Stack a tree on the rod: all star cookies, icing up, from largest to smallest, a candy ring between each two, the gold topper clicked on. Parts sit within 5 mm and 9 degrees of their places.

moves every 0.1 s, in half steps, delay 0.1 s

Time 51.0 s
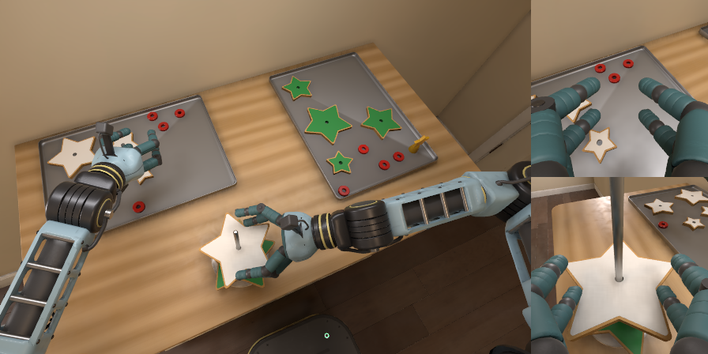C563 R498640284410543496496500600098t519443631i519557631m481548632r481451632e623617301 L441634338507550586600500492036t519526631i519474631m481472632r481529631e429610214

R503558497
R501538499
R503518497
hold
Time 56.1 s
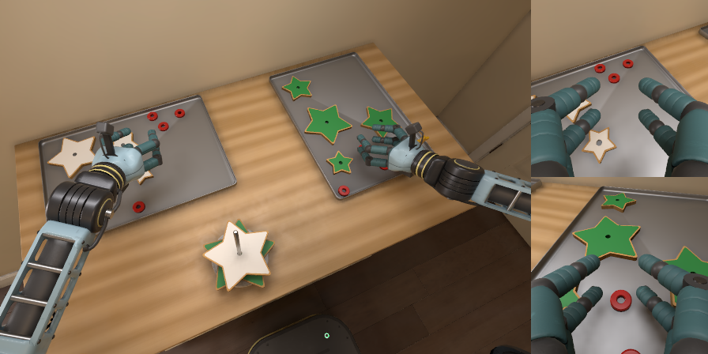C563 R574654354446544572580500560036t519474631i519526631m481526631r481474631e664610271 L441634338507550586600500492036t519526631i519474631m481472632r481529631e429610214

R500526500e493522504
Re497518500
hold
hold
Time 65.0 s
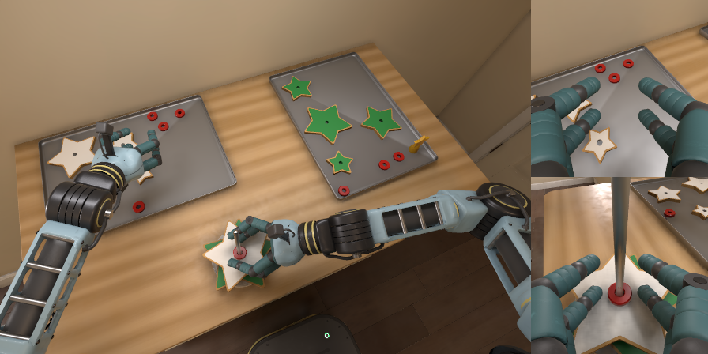C563 R495648284411545496495499600036t519474631i519526631m481528632r481473632e619632297 L441634338507550586600500492036t519526631i519474631m481472632r481529631e429610214

R501500499m500501499
Rm500500499
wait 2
R518484499t500488500i500513500m500510500r500490500
R538472502t500476500i500524500m500522500r500478500
R568464512500504500500t500475500i500526500m500524500r500476500
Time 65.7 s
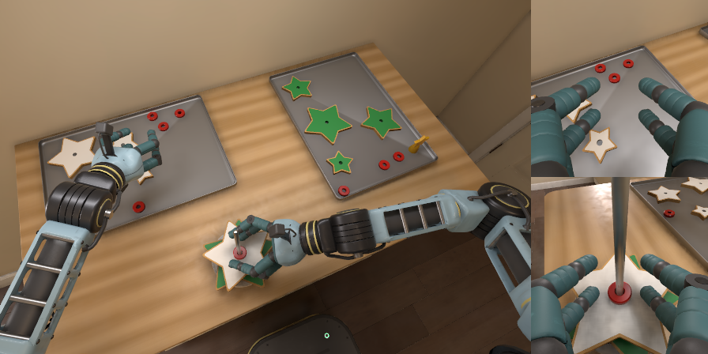C563 R496647284411545496495499600047t519468631i519531631m481533631r481468631e619631297 L441634338507550586600500492036t519526631i519474631m481472632r481529631e429610214

R589468528500508500500
R590482557499516499500
R579496583499522499500
R569506601499528499500
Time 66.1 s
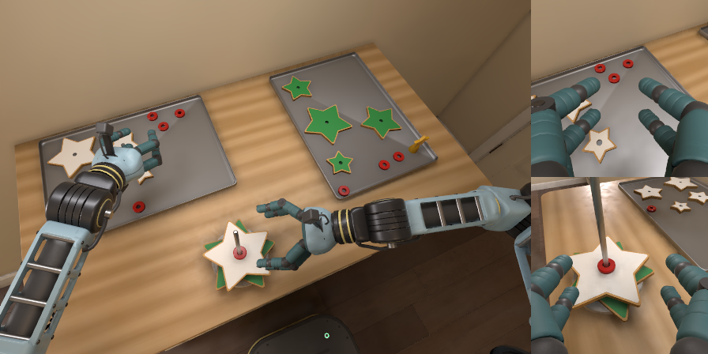C563 R508642289411545500500499600089t519447631i519552632m481552632r481448631e633626294 L441634338507550586600500492036t519526631i519474631m481472632r481529631e429610214

R564510608500532497500
R564510608500532497500
R563510607500532497500e537478480
R563510607499532499500
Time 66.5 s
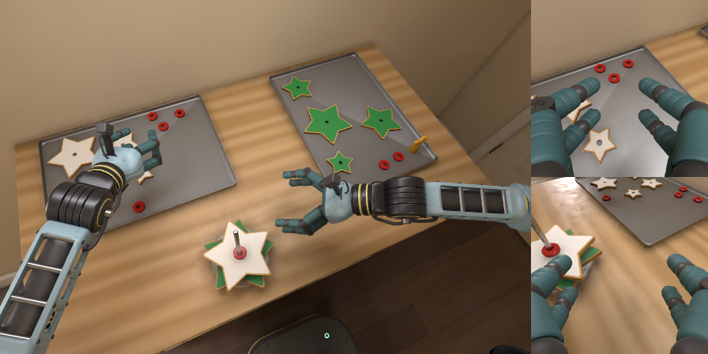C563 R520644308413547516518500598091t519447631i519553631m481554631r481447631e644622289 L441634338507550586600500492036t519526631i519474631m481472632r481529631e429610214

R563508609499532499500
R563508609500532497500
R564508608501532499500
R563510607501532499500
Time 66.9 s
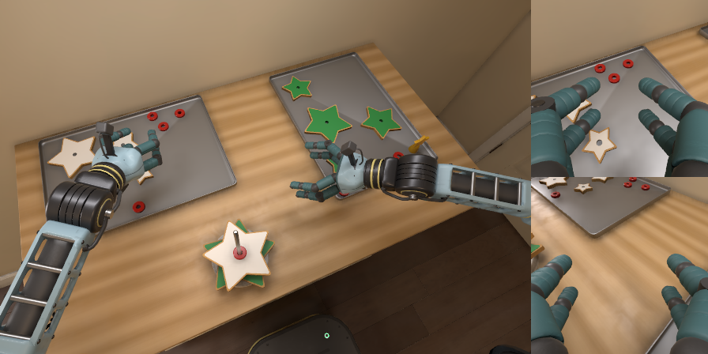C563 R532646330419548533538500592091t519447631i519553631m481554631r481447631e649619286 L441634338507550586600500492036t519526631i519474631m481472632r481529631e429610214

R563510607500532497500
R563510607499534499500
R563510607499534499500
R563510607499532499500
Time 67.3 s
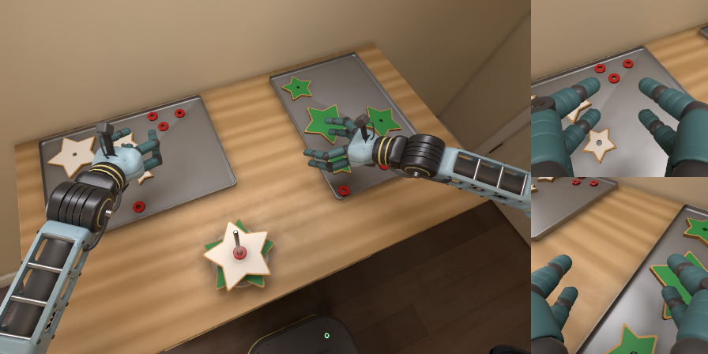C563 R544648350427549548555500583091t519447631i519553631m481554631r481447631e650618285 L441634338507550586600500492036t519526631i519474631m481472632r481529631e429610214

R559508602500530497500
R549506587500526497500
R536504562500520500500
R521502536500512500500
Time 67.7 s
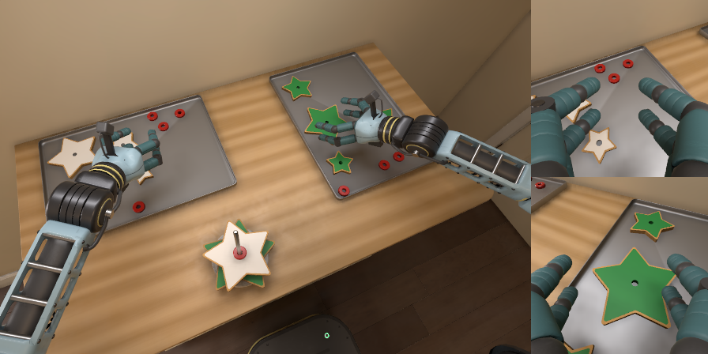C563 R554649368437550559569500573091t519447631i519553631m481554631r481447631e648619287 L441634338507550586600500492036t519526631i519474631m481472632r481529631e429610214

hold
R503498503
hold
hold
hold
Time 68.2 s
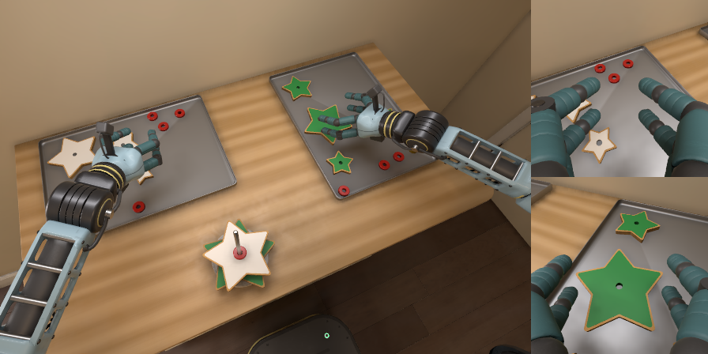C563 R555650372439550562571500570091t519447631i519553631m481554631r481447631e647620288 L441634338507550586600500492036t519526631i519474631m481472632r481529631e429610214

hold
R499500496
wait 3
R496514501
R493528504
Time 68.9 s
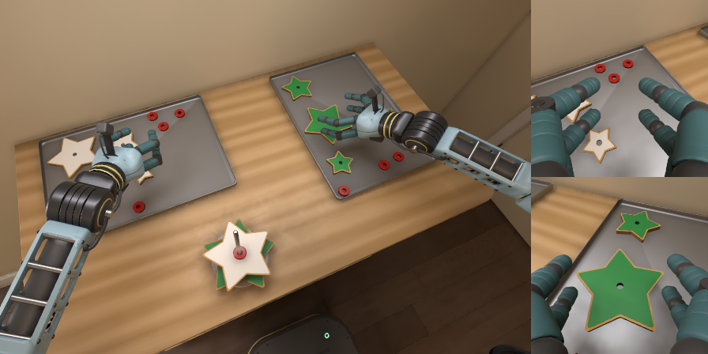C563 R555650371439550562571500570091t519447631i519553631m481554631r481447631e647620288 L441634338507550586600500492036t519526631i519474631m481472632r481529631e429610214

R491538506e486510508
R493536504
R496530501
R499526499
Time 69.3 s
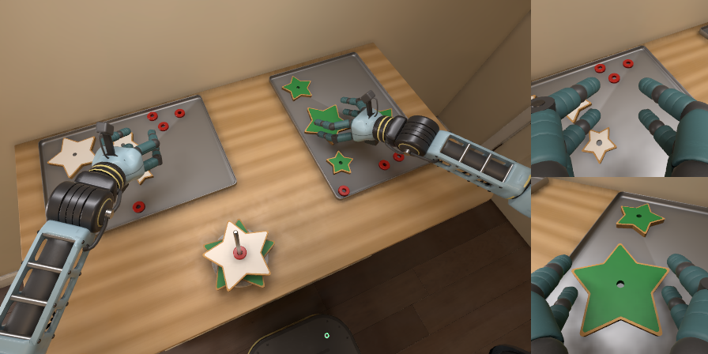C563 R554655373439550562571501570091t519447631i519553631m481554631r481447631e646621289 L441634338507550586600500492036t519526631i519474631m481472632r481529631e429610214

hold
hold
hold
hold
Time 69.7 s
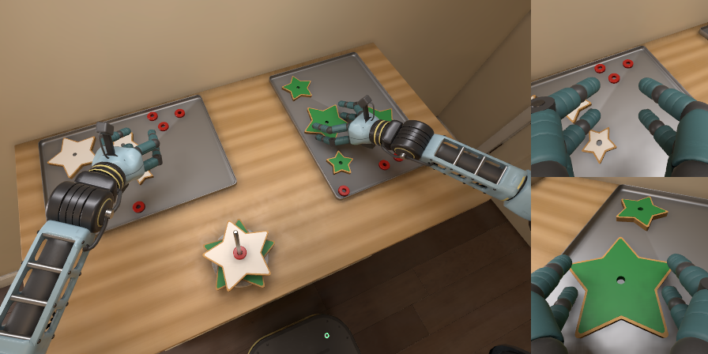C563 R554659373439550562571500570091t519447631i519553631m481554631r481447631e645623289 L441634338507550586600500492036t519526631i519474631m481472632r481529631e429610214

Rm500492500r500508500
Rm500480502r500520502
Rm500480501r500519501
Rm500482501r500517501
Rm500481500r500519500
R500500497
Rm500481499r500519499
hold
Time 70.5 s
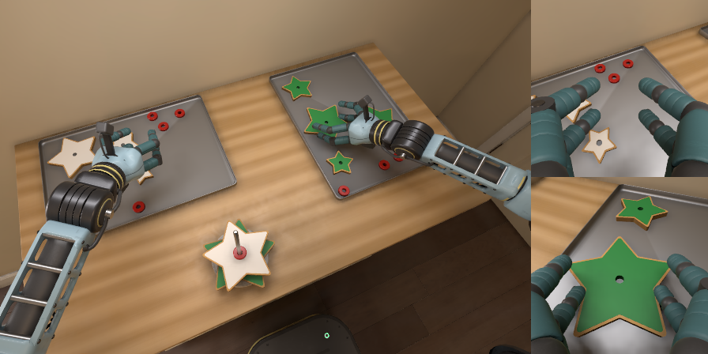C563 R554659373439550562571500570091t519447631i519553631m481545633r481455633e645623289 L441634338507550586600500492036t519526631i519474631m481472632r481529631e429610214

hold
R501478499
R500456497
R494434489500496500500
R487428473500492500500
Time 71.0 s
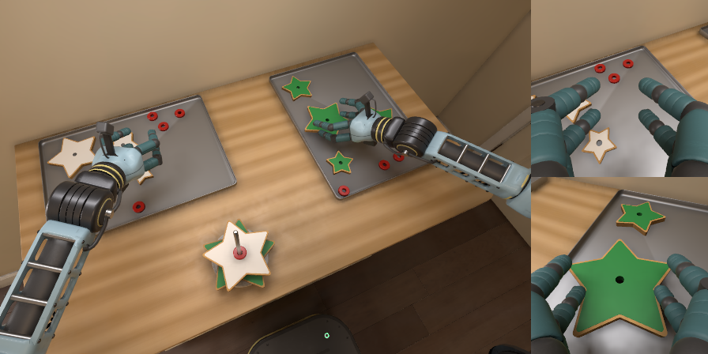C563 R554655373439550562571500570091t519447631i519553631m481545633r481455633e645622289 L441634338507550586600500492036t519526631i519474631m481472632r481529631e429610214

R475430449501484501500
R462434428501476501500
R454438413501472501500
R451440408501468501500
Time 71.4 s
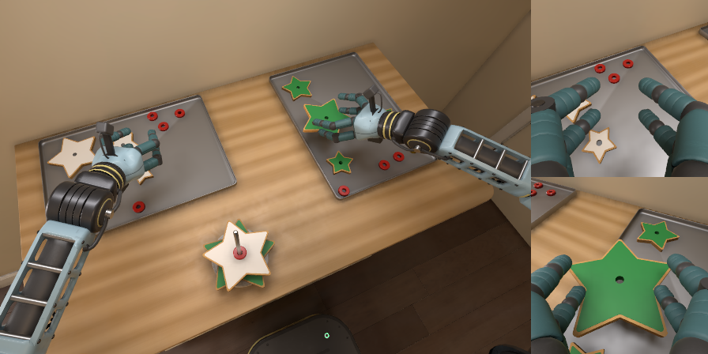C563 R550644365434550557566500576091t519447631i519553631m481545633r481455633e648618288 L441634338507550586600500492036t519526631i519474631m481472632r481529631e429610214

R450444403501468501500
R450444403500468503500
R450444403500468503500
R448442405500466503500
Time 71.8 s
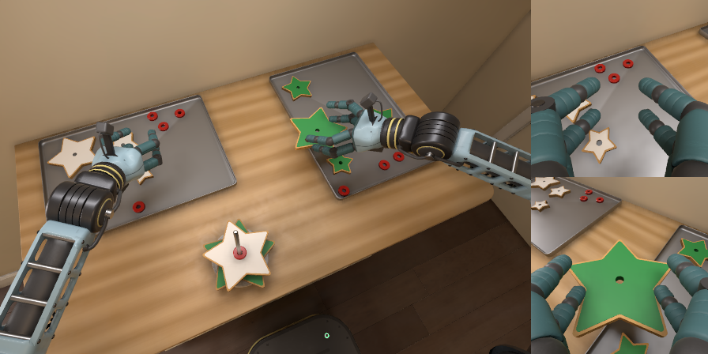C563 R540633346424549542549500587091t519447631i519553631m481545633r481455633e649615287 L441634338507550586600500492036t519526631i519474631m481472632r481529631e429610214

R450444403501466501500
R450444403500466503500e486486514
R448442402500468503500
R448444405500468503500
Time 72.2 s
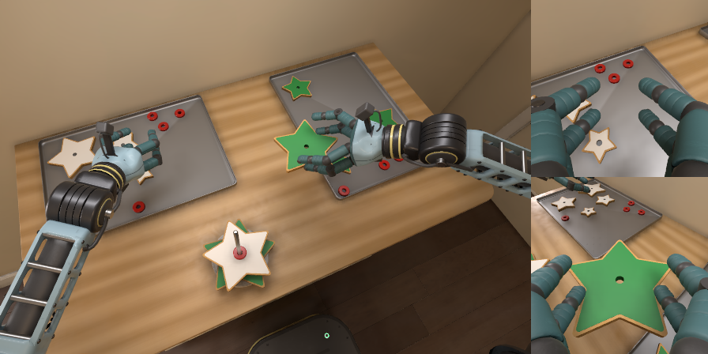C563 R531623330416548527530500595091t519447631i519553631m481545633r481455633e648613289 L441634338507550586600500492036t519526631i519474631m481472632r481529631e429610214

R448444405500468503500
R448444405500466503500
R451442405500468503500
R454446411500470503500
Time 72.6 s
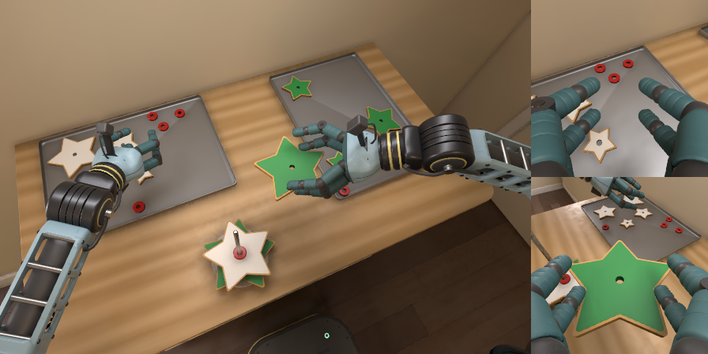C563 R521613312412547510511500599091t519447631i519553631m481545633r481455633e643611293 L441634338507550586600500492036t519526631i519474631m481472632r481529631e429610214

R462456425501474501500
R472468443501480501500
R485480467
R494490483499494501500
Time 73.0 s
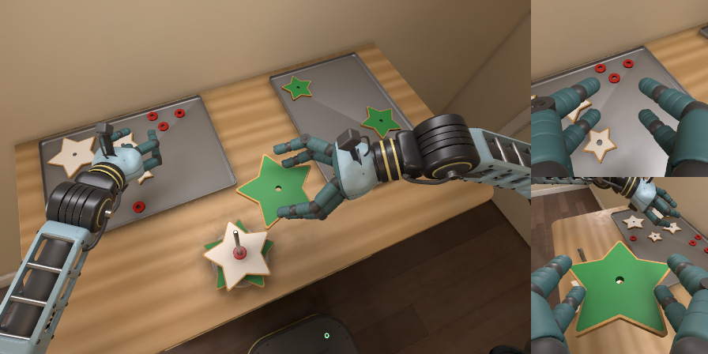C563 R515606300411546497497500600091t519447631i519553631m481545633r481455633e635609297 L441634338507550586600500492036t519526631i519474631m481472632r481529631e429610214

R500496494
hold
hold
hold
hold
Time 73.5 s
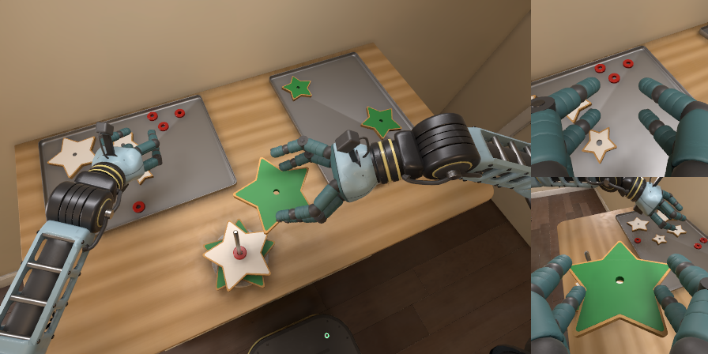C563 R514605299411546496495500600091t519447631i519553631m481545633r481455633e634609298 L441634338507550586600500492036t519526631i519474631m481472632r481529631e429610214

R503500500
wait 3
R486500483
R468500467500500503500
R452500452
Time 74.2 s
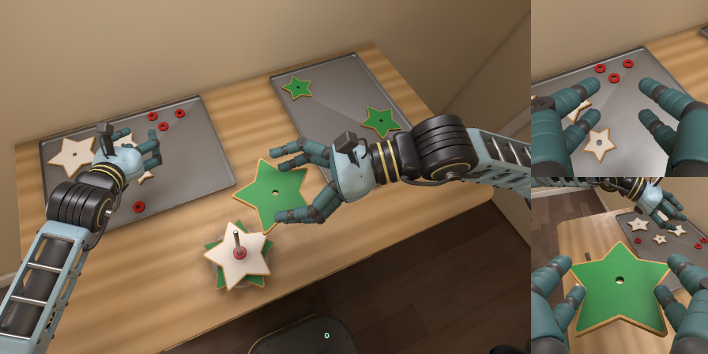C563 R513605298411546496495500600091t519447631i519553631m481545633r481455633e633609298 L441634338507550586600500492036t519526631i519474631m481472632r481529631e429610214

R445500447500500503500
R445502444499500504500e445490518
R448502447
R461502457501500504500
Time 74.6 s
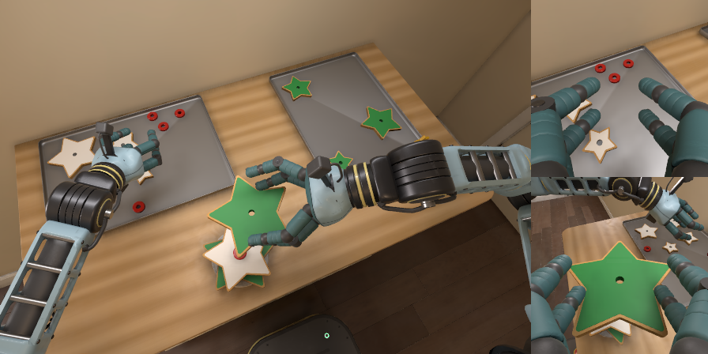C563 R503606289410544495495501600091t519447631i519553631m481545633r481455633e625608301 L441634338507550586600500492036t519526631i519474631m481472632r481529631e429610214

R473504470
R487508484
R497512491
R501516496
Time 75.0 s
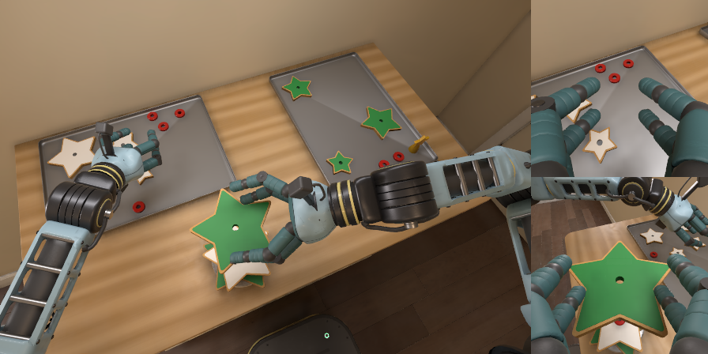C563 R498607284410543496495500600091t519447631i519553631m481545633r481455633e619607303 L441634338507550586600500492036t519526631i519474631m481472632r481529631e429610214

R504516499
R503520500
R501526499
R501546499
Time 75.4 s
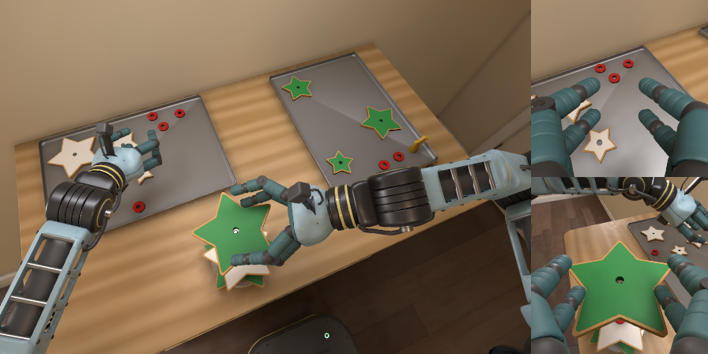C563 R498610284410543496495500600091t519447631i519553631m481545633r481455633e619609303 L441634338507550586600500492036t519526631i519474631m481472632r481529631e429610214

R503568497
R504586499
R504594499
R503596497
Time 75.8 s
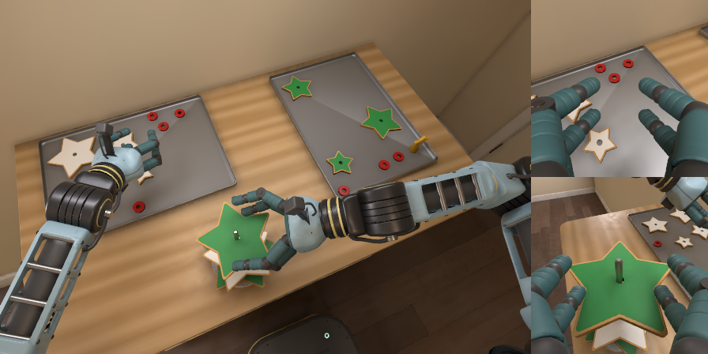C563 R498623284410543496495500600091t519447631i519553631m481545633r481455633e621615302 L441634338507550586600500492036t519526631i519474631m481472632r481529631e429610214

R503596497
R503590497
R501578499
R501558499
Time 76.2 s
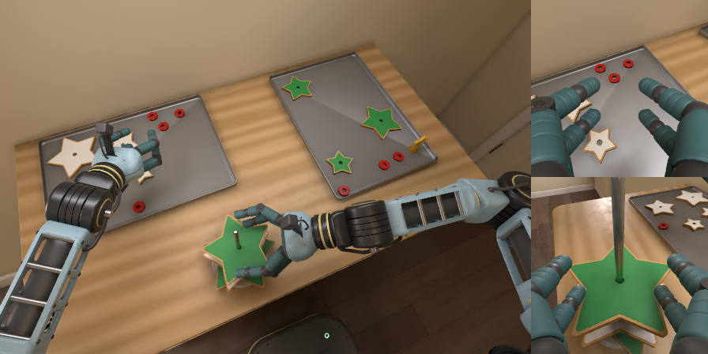C563 R498639284410543496495500600091t519447631i519553631m481545633r481455633e623624299 L441634338507550586600500492036t519526631i519474631m481472632r481529631e429610214

R503538497
R503520497
hold
hold
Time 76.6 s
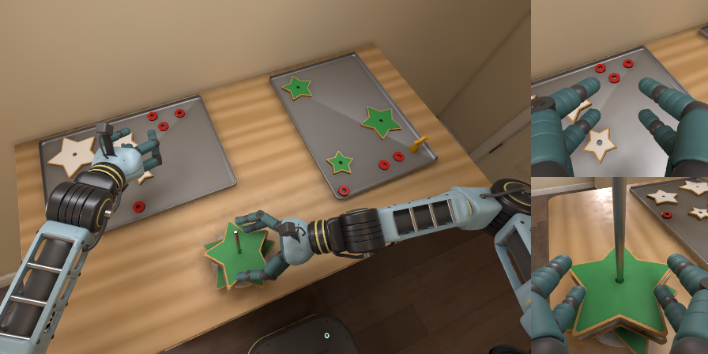C563 R498646284410543496495500600091t519447631i519553631m481545633r481455633e624628297 L441634338507550586600500492036t519526631i519474631m481472632r481529631e429610214

hold
Rm500509500r500491500
Rm500511499r500489499
Rm500513498r500487498
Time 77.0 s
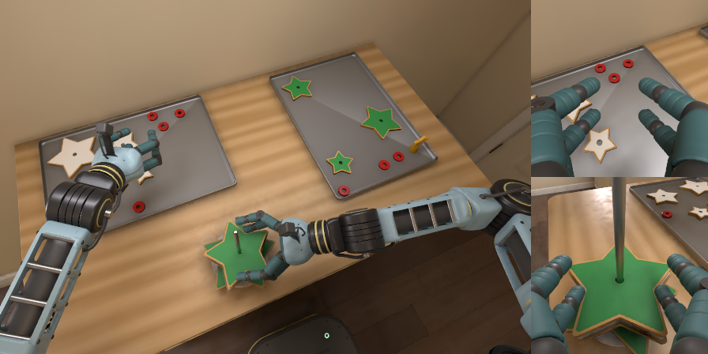C563 R498646284410543496495500600091t519447631i519553631m481547633r481453633e624629297 L441634338507550586600500492036t519526631i519474631m481472632r481529631e429610214

hold
Rm500502499r500498499
Rm500498500r500501500
Rr500502500
Rm500498500r500502500
hold
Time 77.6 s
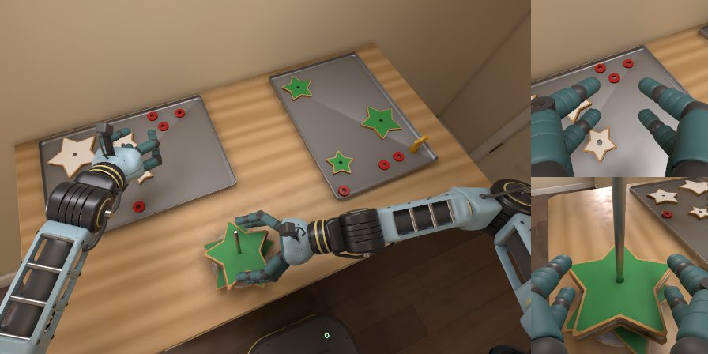C563 R498646284410543496495500600091t519447631i519553631m481555631r481445631e624629297 L441634338507550586600500492036t519526631i519474631m481472632r481529631e429610214

hold
R504478499e501480507 L497510480500494500500m500502499r500497499
R511458500 L493522459500486500500
R537448509500504500500 L488538433500478500500m500502500r500498500
R559454520500510500500 L485548416500472500500
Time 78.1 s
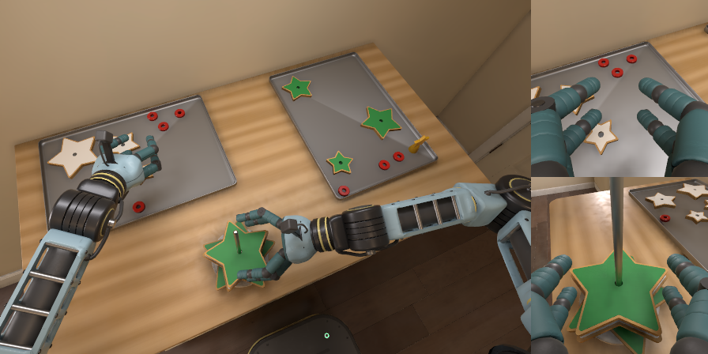C563 R499642284410543496496500600091t519447631i519553631m481554631r481446631e624626298 L440636334502550587600500497036t519526631i519474631m481473631r481526631e428610212

R562468546499522499500 L484554407500468500500
R549482567500532497500 L484554407500466500500
R536492582500538497500 L485546422500472500500
R530494588500542497500 L488536442500478500500
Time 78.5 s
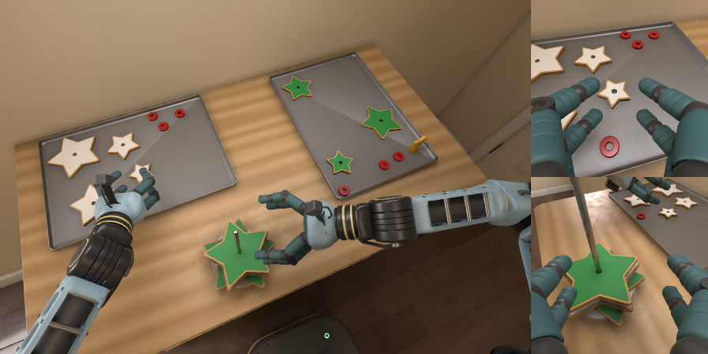C563 R509637293411544508509500600091t519447631i519553631m481554631r481446631e633622296 L437646318485550586599500517036t519526631i519474631m481474631r481526631e426612198

R529494586500542497500 L493520467
R530494588500544497500
R530494588500544497500
R530494588500544497500
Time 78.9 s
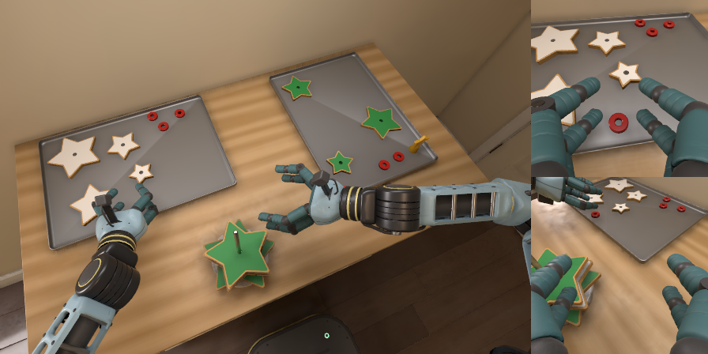C563 R514636310416546530534500594091t519447631i519553631m481554631r481446631e636622295 L435649313479550584597500524036t519526631i519474631m481474631r481526631e426613193

R529494586500542497500
R529494586499542496500
R529494586497544497500e482496510
R529492586499544499500
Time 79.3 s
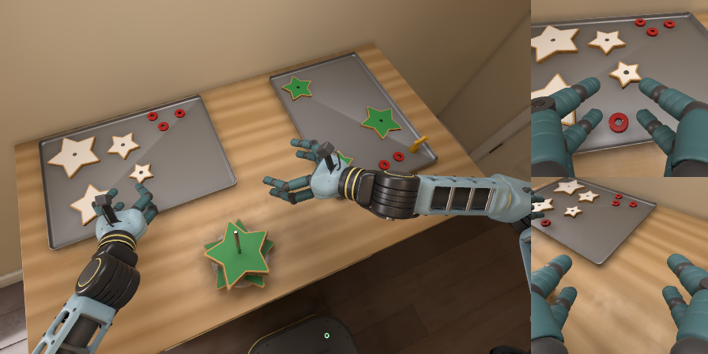C563 R519635326428548550557500582091t519447631i519553631m481554631r481446631e635623295 L435649313479550584597500524036t519526631i519474631m481474631r481526631e426613193

R529494586499542499500
R528494582500540497500
R524494567500534497500
R518496550499526499500
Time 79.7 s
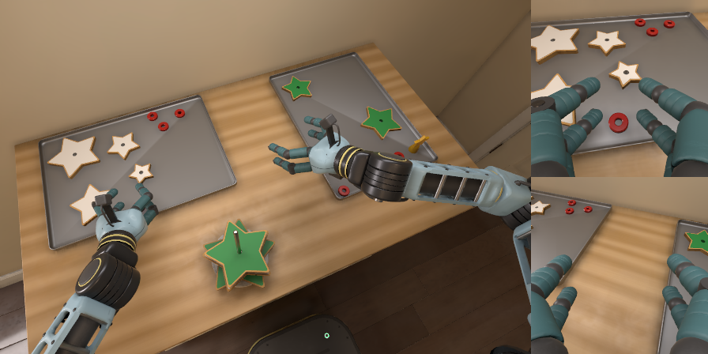C563 R524634341443549566576500566091t519447631i519554631m481554631r481446631e631622297 L435649313479550584597500524036t519526631i519474631m481474631r481526631e426612193

R510498527500516500500
hold
hold
hold
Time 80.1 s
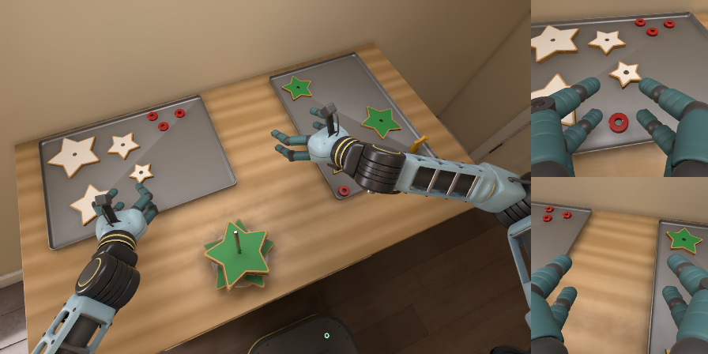C563 R526634347449550570581500558091t519447631i519553631m481554631r481446631e628622298 L435649313479550584597500524036t519526631i519474631m481474631r481526631e426612193

L501514501
L499530504
L499538507
L497538506
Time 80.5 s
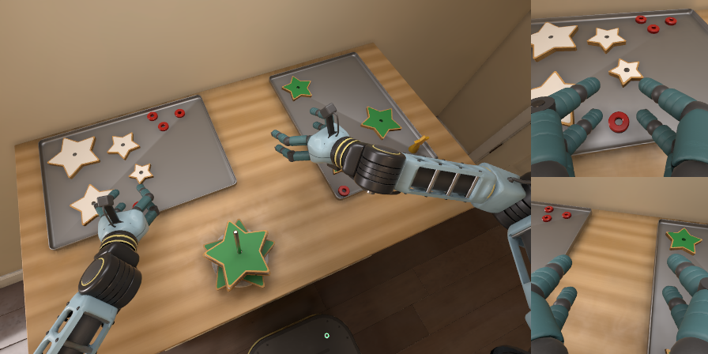C563 R526634347450550571581500558091t519447631i519553631m481554631r481446631e628622298 L435652313479550584597500524036t519526631i519474631m481474631r481526631e426613193

L500532503
L500526500
hold
L501506499
